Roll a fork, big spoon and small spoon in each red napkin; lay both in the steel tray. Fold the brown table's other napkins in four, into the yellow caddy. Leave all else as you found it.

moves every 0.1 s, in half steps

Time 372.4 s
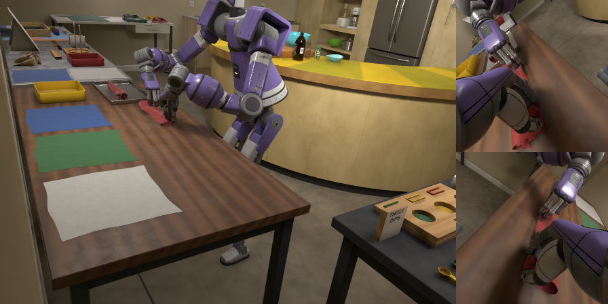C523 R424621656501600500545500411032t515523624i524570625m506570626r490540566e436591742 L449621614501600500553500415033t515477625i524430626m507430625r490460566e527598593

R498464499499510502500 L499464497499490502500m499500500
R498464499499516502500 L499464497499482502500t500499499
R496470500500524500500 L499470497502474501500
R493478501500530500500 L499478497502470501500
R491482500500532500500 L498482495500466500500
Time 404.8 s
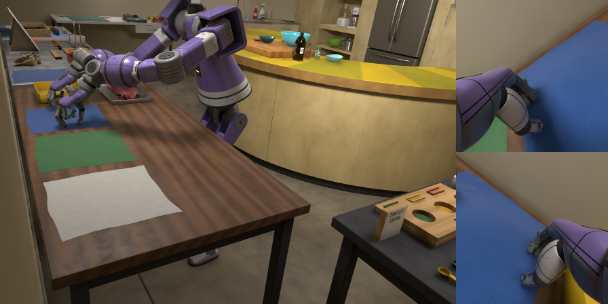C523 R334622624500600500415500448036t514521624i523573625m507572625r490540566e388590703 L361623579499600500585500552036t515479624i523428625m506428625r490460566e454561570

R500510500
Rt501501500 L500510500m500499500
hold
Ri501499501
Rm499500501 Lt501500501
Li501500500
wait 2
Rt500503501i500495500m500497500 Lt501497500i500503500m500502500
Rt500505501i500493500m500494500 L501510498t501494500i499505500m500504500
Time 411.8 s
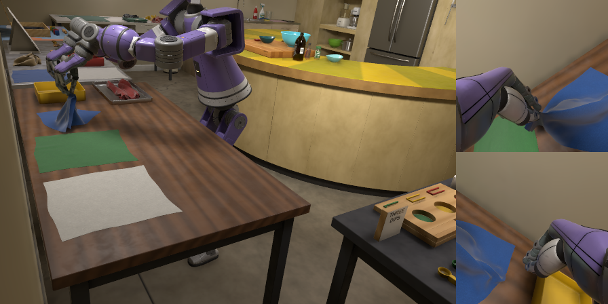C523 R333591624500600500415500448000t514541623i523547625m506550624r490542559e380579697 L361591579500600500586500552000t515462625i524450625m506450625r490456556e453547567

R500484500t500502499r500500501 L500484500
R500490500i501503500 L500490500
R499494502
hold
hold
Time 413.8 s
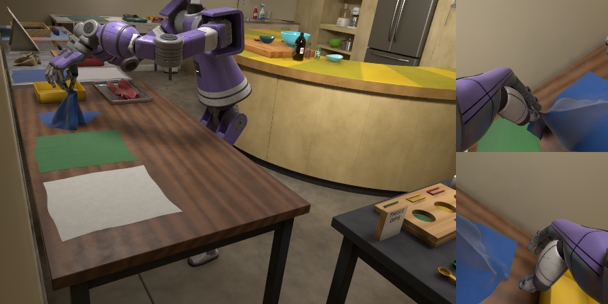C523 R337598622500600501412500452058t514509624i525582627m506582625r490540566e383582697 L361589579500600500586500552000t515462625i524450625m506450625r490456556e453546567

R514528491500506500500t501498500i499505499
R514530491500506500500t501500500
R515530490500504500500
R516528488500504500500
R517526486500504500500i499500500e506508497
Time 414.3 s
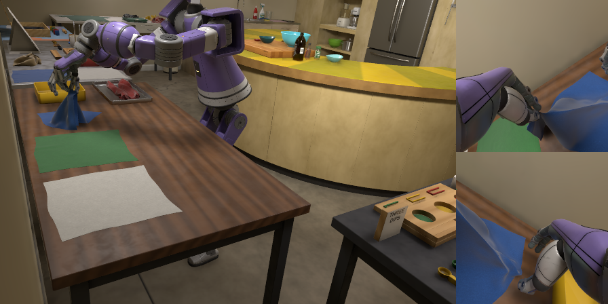C523 R341606619500600501410500457061t515509624i524585626m506584625r490540566e386586695 L361589579500600500586500552000t515462625i524450625m506450625r490456556e453546567

R517526486500504500500e499502502
R514526487500506500500e496498503
R513528489e502502501
R512528491500504500500e508508498
R511530492
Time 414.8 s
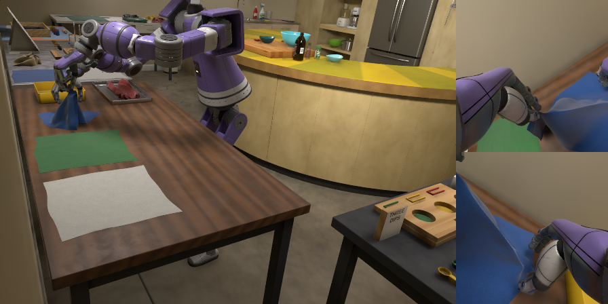C523 R345613616500600501408500460061t515509624i523585626m506584625r490540566e387587695 L361589579500600500586500552000t515462625i524450625m506450625r490456556e453546567

R507532495
R505534496
R505530496
R504524497
R501518498
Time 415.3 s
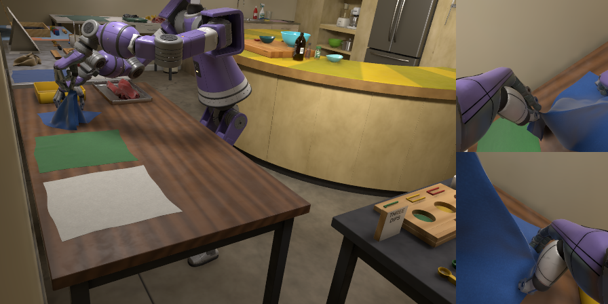C523 R346621615500600501408500460061t515509624i523585626m506584625r490540566e390590695 L361589579500600500586500552000t515462625i524450625m506450625r490456556e453546567

hold
hold
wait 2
R500502500
R500504500
R500506500
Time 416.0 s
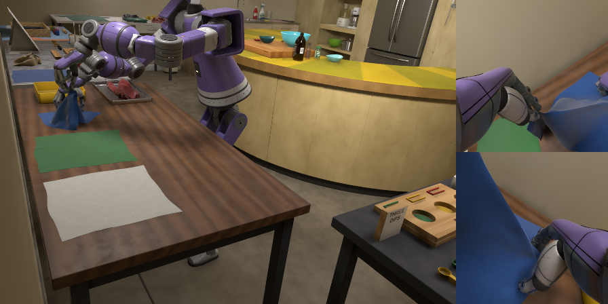C523 R346622615500600501408500460061t515509624i523585626m506584625r490540566e390590695 L361589579500600500586500552000t515462625i524450625m506450625r490456556e453546567

R500508500
R502508501
R502508501t500501500
hold
L498500499
R500510500i501499499
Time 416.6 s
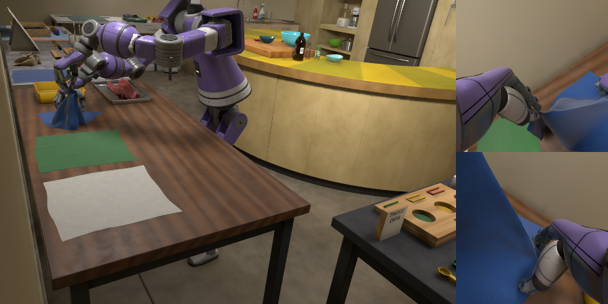C523 R346622615499600500408499460061t515509624i523585626m506584625r490540566e390591696 L361589579500600500586500552000t515462625i524450625m506450625r490456556e453546567

hold
R502508501t501501501
Rt501502501m501501501
Ri500501501
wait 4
Rt501504500i500496500m500495500
hold
R500506500i500496500m500495500
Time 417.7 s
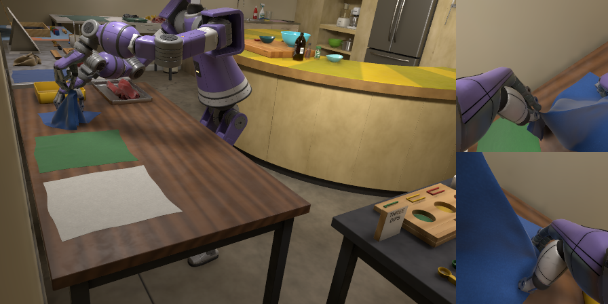C523 R346622615499600500408500460057t515510625i524582626m506581625r490540566e390591695 L361589579500600500586500552000t515462625i524450625m506450625r490456556e453546567

Rt500504500i500495500m500495500
Rt500504500i500495500m500495500
Rt500504500i500495500m500495500
Rt500504500i499494500m500495500
R501508503t500505500i499494500m500495500
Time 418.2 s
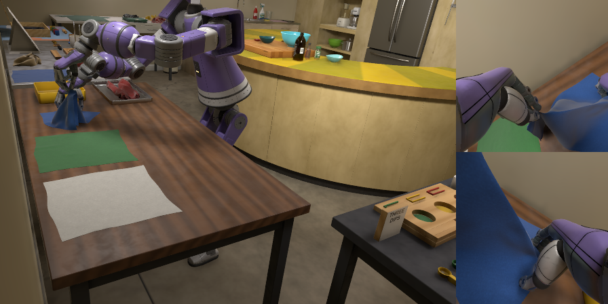C523 R346622615500600500408500460047t515513625i524577626m506574625r490540566e390591695 L361589579500600500586500552000t515462625i524450625m506450625r490456556e453546567

Ri500494500m500495500
Rt500505500i500494500m500495500
Rt500505500i500494500m500495500
Rt500506500i500493500m500495500
R502506501t500506500i500493500m500495500
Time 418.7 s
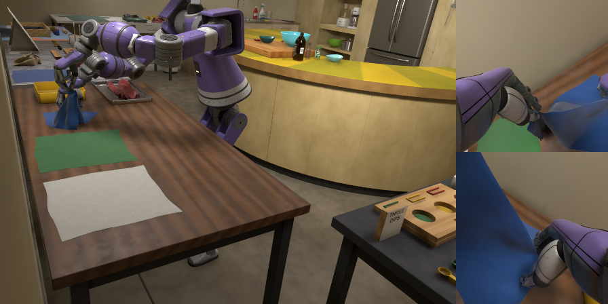C523 R346622615500600500408500460036t515517625i524569626m506567625r490540566e390591695 L361589579500600500586500552000t515462625i524450625m506450625r490456556e453546567

Rt500506500i500493500m500495500
Rt500507500i500493500m500495500
Rt500506500i500493500m500495500
Rt501507500i500493500m500495500
Rt501507499i500493499m500495500
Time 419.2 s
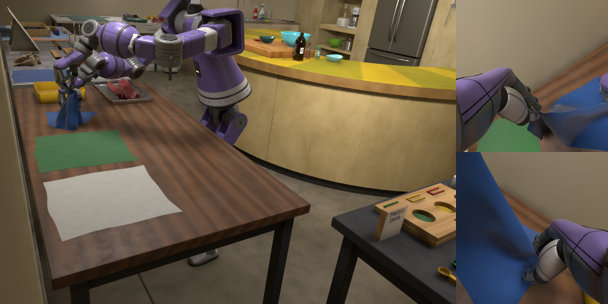C523 R346622615499600500408500460017t515526625i524558626m506558625r490540566e390591695 L361589579500600500586500552000t515462625i524450625m506450625r490456556e453546567

Rt500507499i500492499m500495500
Rt500506500i500493500m500495500
Rt500505500i500495499m500495500
R499508502t500505500i499495499m500495500
R499508502t500506500m500494500
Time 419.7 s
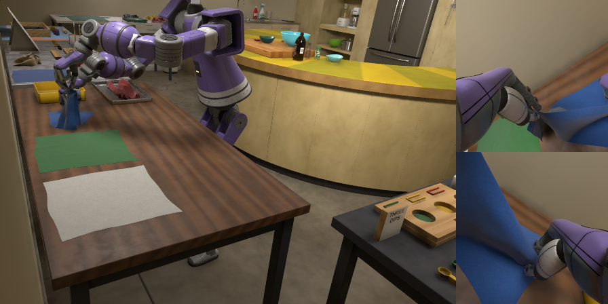C523 R346622615500600500408500460001t515533625i523547625m506551626r490540566e390591695 L361589579500600500586500552000t515462625i524450625m506450625r490456556e453546567

Rt500507500
Rt500508500
R499508502t501508498i500498499m499496498
R499508502t501513496i499495498m499494497r500500498
R499506502t501517494i498493497m499492495r500500497
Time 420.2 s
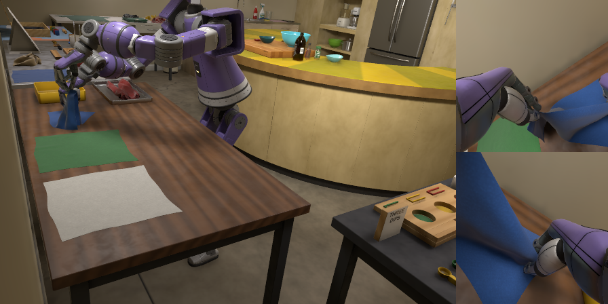C523 R346622615500600500408500460000t515535626i524547625m506548626r490540566e390591695 L361589579500600500586500552000t515462625i524450625m506450625r490456556e453546567

Rr500500497
Rr500500497
Rm498492496r500500497
R500506500r500500497
R500508500r500500497
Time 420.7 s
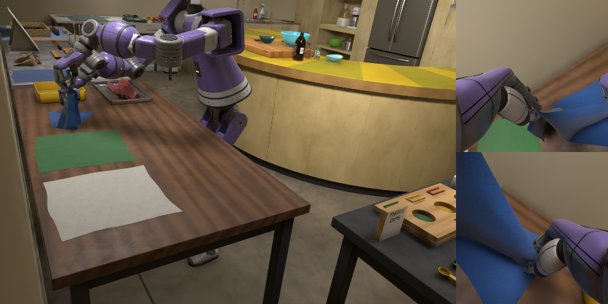C523 R346622615500600500408500460000t514536625i525547624m506549626r490540560e390591695 L361589579500600500586500552000t515462625i524450625m506450625r490456556e453546567

Ri497495498r500501497
hold
Rr500501498
R499506502r500501498
hold
Rr500501499
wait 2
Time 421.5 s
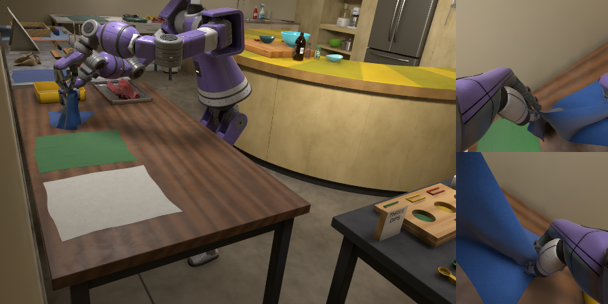C523 R346622615500600500408500460000t514536625i524547625m506548626r490543556e390591695 L361589579500600500586500552000t515462625i524450625m506450625r490456556e453546567

R501508503
hold
hold
hold
R499506502
hold
R499508502
hold
hold
hold
hold
R501506503
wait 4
R497500505
R493492510500498500500
R489480512
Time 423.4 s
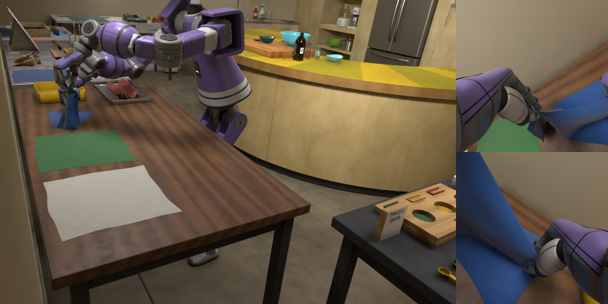C523 R345621616500600501408500460000t514536625i524547625m506548626r490543556e390591696 L361589579500600500586500552000t515462625i524450625m506450625r490456556e453546567

R488474514500496500500
R488472514503496499500
R485472515504496502500
R484472512504498502500
R484472512505498503500
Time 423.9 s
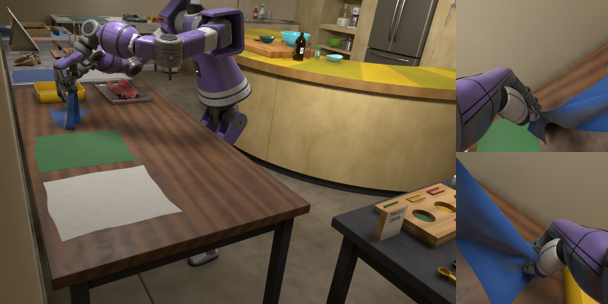C523 R342614619499600502410500457000t514536625i524547625m506548626r490543556e387588698 L361589579500600500586500552000t515462625i524450625m506450625r490456556e453546567

R485472510505496503500
R486472509504496502500
R486470509504496500500
R487468507504496500500
R487470507504496502500
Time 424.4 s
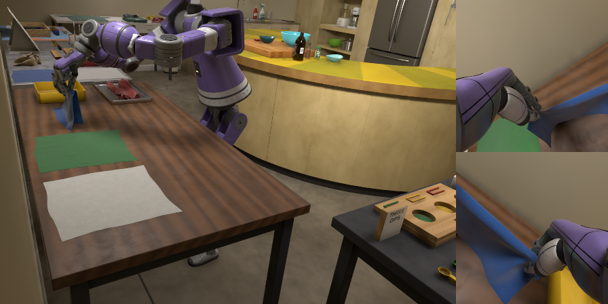C523 R338606622497600507411500454000t514536625i524547625m506548626r490543556e383583698 L360589579500600500586500552000t515462625i524450625m506450625r490456556e453546567

R488470505505496503500
R489468503505494503500
R490468501504494502500
R490468501504496502500
R492468502504496502500
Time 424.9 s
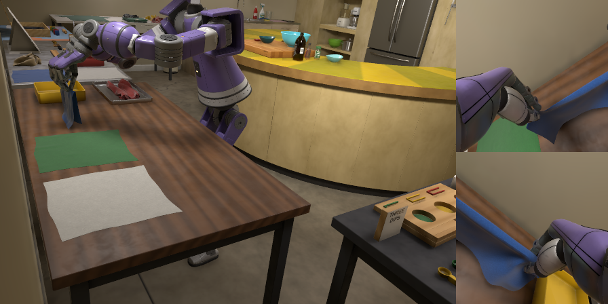C523 R335597623494599510413500450000t514536625i524548625m506548626r490543556e380579696 L360589579500600500586500552000t515463625i524450625m506450625r490456556e453546567

R495476502504496502500
R496484500
hold
hold
hold
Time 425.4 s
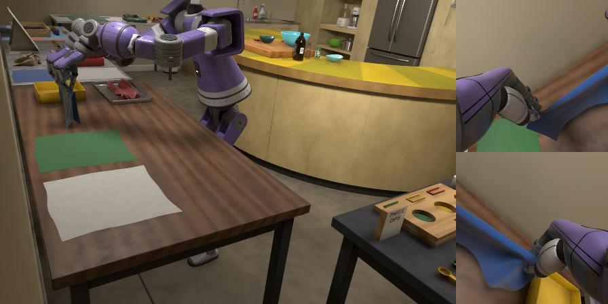C523 R334593623493599512414500449000t514536625i524548625m506548626r490543556e379576695 L360589579500600500586500552000t515463625i524450625m506450625r490456556e453546567

hold
hold
hold
hold
hold
hold
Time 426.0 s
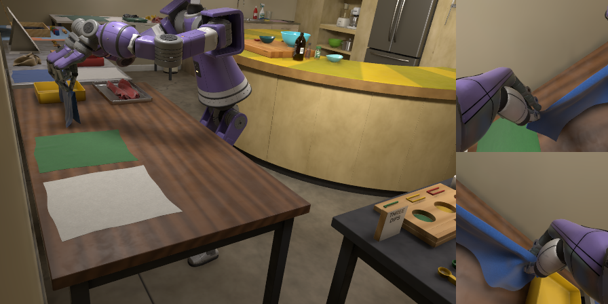C523 R334593623493599512414500449000t514536625i524548625m506548626r490543556e379576695 L360589579500600500586500552000t515463625i524450625m506450625r490456556e453546567

hold
R506488506 L509488505
R515478510 L517474511e508482493
R525474516 L525470516500498500500
R533480520e496500516 L533476520
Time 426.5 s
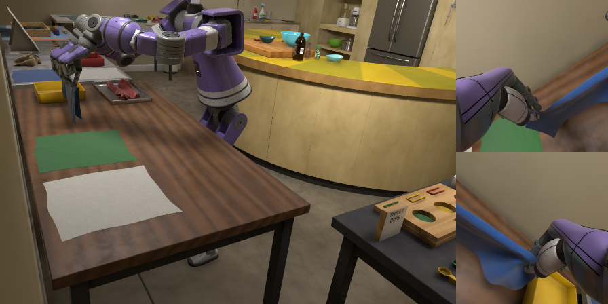C523 R338589625493599512414500448000t514536625i524548625m506548626r490543556e379576696 L365584582500600500585500552000t515462625i524450625m506450625r490456556e455544565

R538488523501500498500 L537486524501500498500
R541492525 L541492525
R545496526502500496500 L545498526
R548498528 L548496528502500496500
R549498531 L547498530
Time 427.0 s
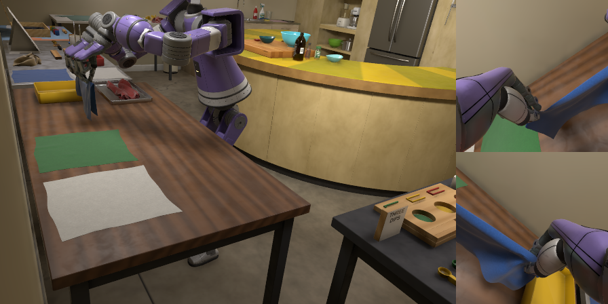C523 R350587632494599512414501448000t514536625i524548625m506548626r490543556e379580701 L376582589501600501585498553000t515462625i524450625m506450625r490456556e461543562

R549500531502500496500 L547500530e521494491
R550498529e501508519 L549500531502500496500
R549498527e483484532 L550498529
R548500528505500496500e467460544 L548500528503500495500
R546502529504500493500e466450543 L545502526503500495500
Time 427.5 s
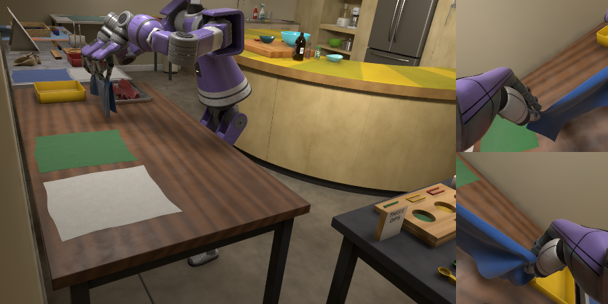C523 R364587641496599514414504448000t514536625i524548625m506548626r490543556e377578709 L390582597504600502585496553000t515462625i524450625m506450625r490456556e466543560

R542510527505500491500e475458539 L542510527504500493500
R543514525505500491500r500501500e481468531 L543514525505500491500
R533510520504500493500e490478519 L533510520504500493500
R522508514503500495500e493488512 L522510514503500495500
R510504507e496494507 L512504507
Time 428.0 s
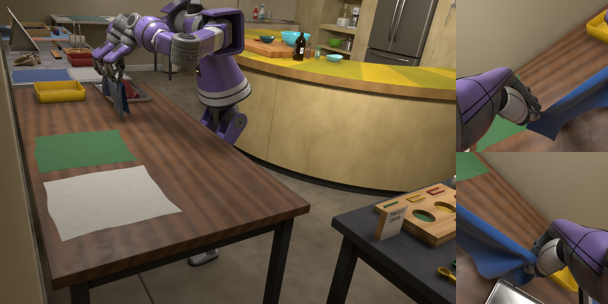C523 R372590646501599517415510449000t514536625i524548625m506548626r490543556e373570716 L399585603509599505584490552000t515462625i524450625m506450625r490456556e468544559

R504502502 L504502502
R500500500501500498500
hold
hold
hold
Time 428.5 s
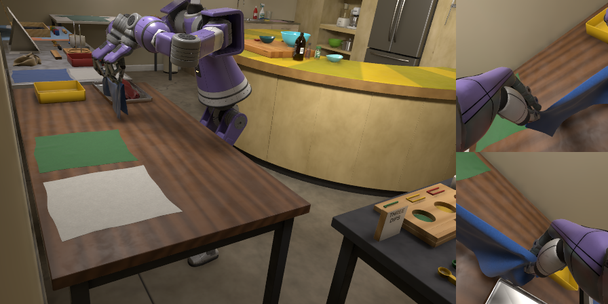C523 R372590646502598518415511449000t514536625i524548625m506548626r490543556e372570716 L399584603509599505584489552000t515462625i524450625m506450625r490456556e468544559

hold
hold
hold
hold
hold
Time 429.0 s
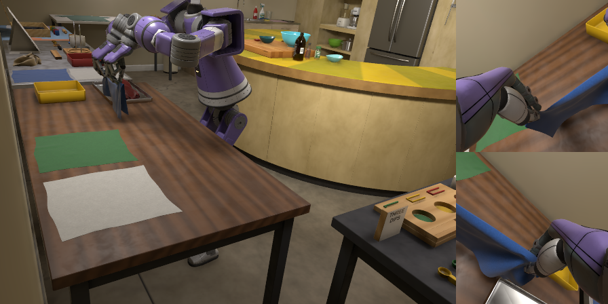C523 R372590646502598518415511449000t514536625i524548625m506548626r490543556e372570716 L399584603509599505584489552000t515462625i524450625m506450625r490456556e468544559

hold
hold
hold
hold
hold
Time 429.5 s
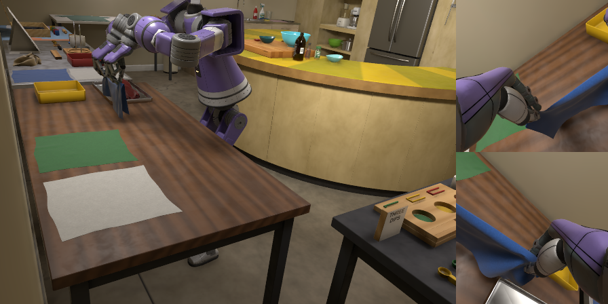C523 R372590646502598518415511449000t514536625i524548625m506548626r490543556e372570716 L399584603509599505585489552000t515462625i524450625m506450625r490456556e468544559

hold
hold
hold
R499500497502496501500 L499500497
R498500492504492505500e493482496 L497502494
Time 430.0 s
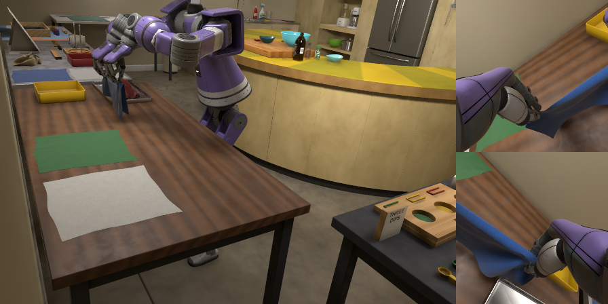C523 R372590646501598518415511448000t514536625i524548625m506548626r490543556e372570716 L399584603509599505585489552000t515462625i524450625m506450625r490456556e468544559

R495502488508490506500 L494502490
R493502487510490507500e489476487 L492502489
R493504487511488508500e489474487 L492504489
R491502486511488508500e491474486 L493502487
R491502486511488508500e492476485 L493502487
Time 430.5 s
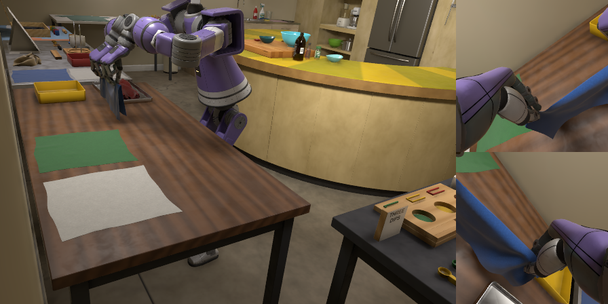C523 R370591643491596528421510440000t514536625i524548625m506548626r490543556e370563713 L396585600509599505585489552000t515462625i524450625m506450625r490456556e469544559

R493502487510488507500e491478486 L492504489
R493504487509488509500e493478487 L492504489
R493502487510488510500e494478486 L492500489
R493502487511488508500e495478484 L493502487
R493504487510488507500e496480486 L493504487
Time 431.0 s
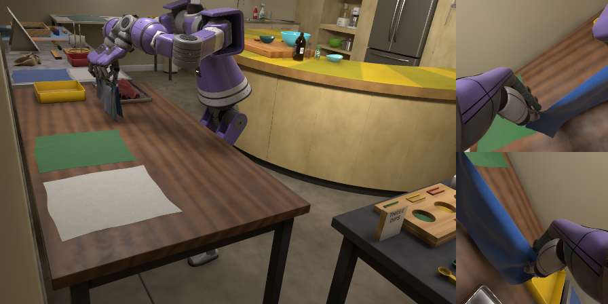C523 R368591639479591536427510432000t514536625i524548625m506548626r490543556e368557708 L394586596509599505584489552000t515462625i524450625m506450625r490456556e470544559

R494502490506490506500e496480491 L493502492
R497502494505494503500e497482494 L496502495
hold
hold
L500500500
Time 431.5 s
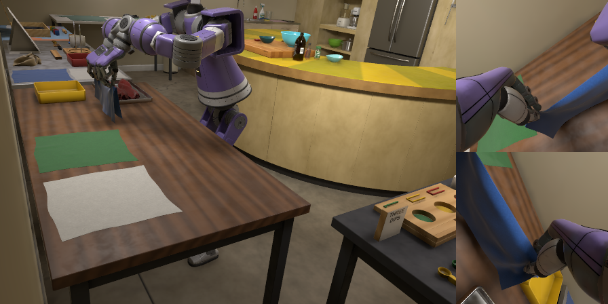C523 R367592638476589538430511430000t514536625i524548625m506548626r490543556e367554707 L394586595509599505585489552000t515462625i524450625m506450625r490456556e470544559

hold
hold
hold
hold
hold
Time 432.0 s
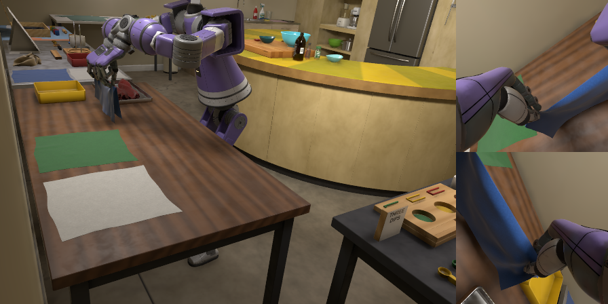C523 R367592638476589538430511430000t514536625i524548625m506548626r490543556e367554707 L394586595509599505585489552000t515462625i524450625m506450625r490456556e470544559

hold
hold
hold
R496506498 L496508498501500498500
R493514496503500499500 L492516494502500496500
R489522494505500496500 L489522492503500495500
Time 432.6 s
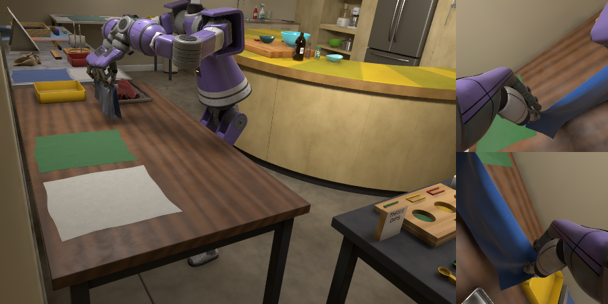C523 R366593638476589538430512430000t514536625i524548625m506548626r490543556e368554707 L393588595510599506584488552000t515462625i524450625m506450625r490456556e469545559

R489524492505498496500 L487524491503500495500
R487526491503498495500 L484528491503500495500
R484524491503500495500 L482526491505500496500
R484522491503500495500 L483526489503502495500
R484522491502500496500 L482524488502500496500
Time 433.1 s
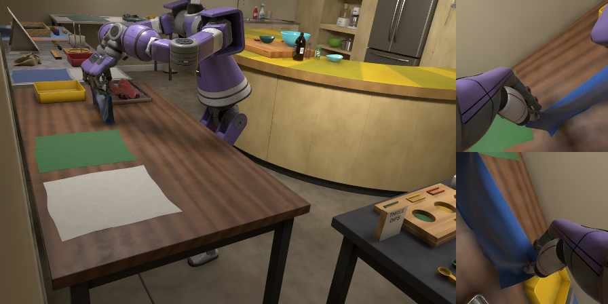C523 R363599636481589542431518430000t514536625i524548625m506548626r490543556e368557705 L389595592516598509584482551000t515462625i524450625m506450625r490456556e467548561

R484522491502500496500 L482524488502500496500
R482520491502500496500 L481524490502500496500
R483520489502500496500 L481524490502500496500
R483520489504500497500 L482522488504500497500
R482518491502500496500 L482522488504500497500
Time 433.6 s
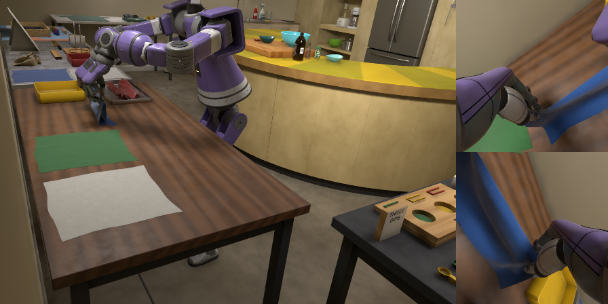C523 R358605633484588544431522431000t514536625i524548625m506548626r490543556e369558703 L384601589519597512583478551000t515462625i524450625m506450625r490456556e463551562

R482518491503500495500 L480522487502500496500
R484520491503500495500 L479524489502500496500
R485520490502500496500 L479524489502500496500
R483518489502500496500 L480522487502500496500
R482518491502500496500 L480522487503500495500
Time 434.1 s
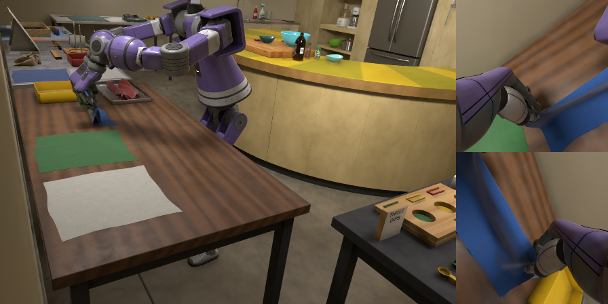C523 R354610630488588547432527432000t514536625i524548625m506548626r490543556e370560700 L378607586523596514582473550000t515462625i524450625m506450625r490456556e459553565

R482518491502500496500e502496488 L480522487503500495500
R481516490503500495500 L480522487502500496500
R482514488 L480520487502500496500
R483516489502500496500 L478520486502500496500
R481516490502500496500 L476518485501500498500e478500511
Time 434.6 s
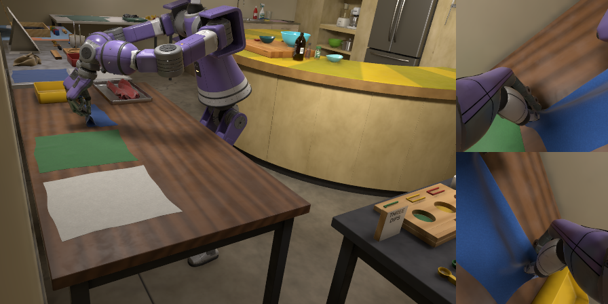C523 R349615627491587549433531432000t514536625i524548625m506548626r490543556e371560696 L373613583527595517581468550000t515462625i524450625m506450625r490456556e453555569

R479516489502500496500 L478518486501500498500e479500514
R479514489 L478518486501500498500e478504515
R480512487501500498500 L476518485502500496500
R480516487502502496500 L476520485502500496500
R477512488502502496500 L476514485501500498500
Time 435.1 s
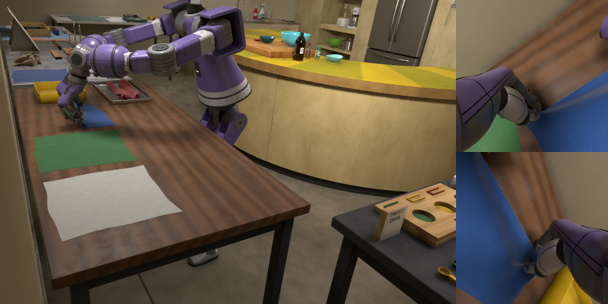C523 R344619624495586551434535434000t514536625i524548625m506548626r490543556e373560690 L367618579530594518580465549000t515462625i524450625m506450625r490456556e446556573

R484510491 L482512491
R489506494 L488508493500500500500
hold
hold
R500500500
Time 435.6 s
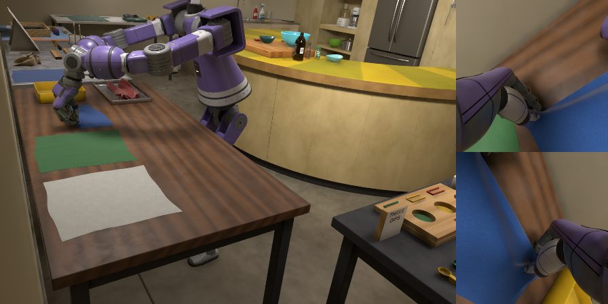C523 R341620623495586551434536434000t514536625i524548625m506548626r490543556e374560687 L364620577531593519580464549000t515462625i524450625m506450625r490456556e443556576

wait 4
Rt502515495m500493496 L498500499
R498498499t501509497i499500500m500500498r500499502 L498498499t501494498i499501500m500500499r500501502
R496496498t501496499i501512502m501513500r500497506 L496496498t500505499i500490501m500488500r500501505
R495496497t500488499i501520501m500518500r500499507 L496496495t500513500i500482501m500486500r500504508
R493496496t500485500i501518500m500515499r500498507 L495498497t500516500i501481499m500482500r500502508
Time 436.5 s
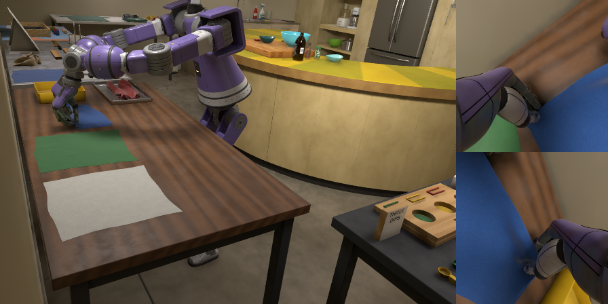C523 R341620622495586551434536434010t515534624i524558626m507560626r490541561e374560687 L363619576531593519580464549010t515466624i524442626m506441625r490459561e443556576

R492496494i499513500m499511500r500499505 L493496496t500511500i500488499m500489500
R489498492t500496500i499506499 L489496494t500504500
R487498491m500503500 L488498493r500500501
R484498491 L488500493
R482498491 L486500492
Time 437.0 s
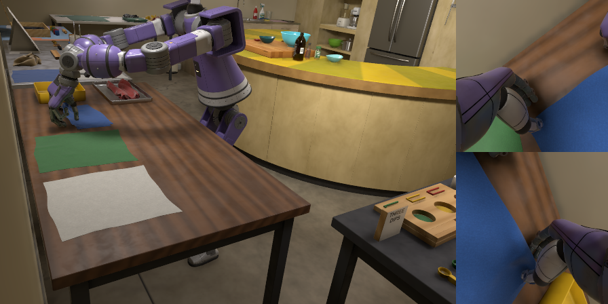C523 R337619620495586551434536434032t515523624i524571625m506570625r490540566e376559683 L361619575531593519580464549032t515477625i524430625m506430625r490460566e440555579

R482498488 L482498491
R480498487 L482498488
R482496488 L482496491
R483492489 L484492491
R485484490 L487484491500500500500
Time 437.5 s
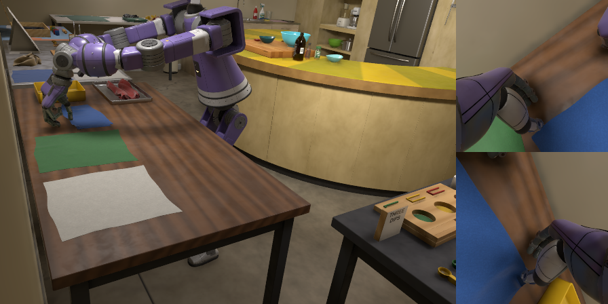C523 R332618617496586551434536434032t515523624i524571625m506570625r490540566e378557677 L356618572531593519580464549032t515477625i524430625m506430625r490460566e435554584

R486478492 L488478493
R489474494 L491472495
R493470496 L495470497
R496466498 L498466499
R500472500 L500472500
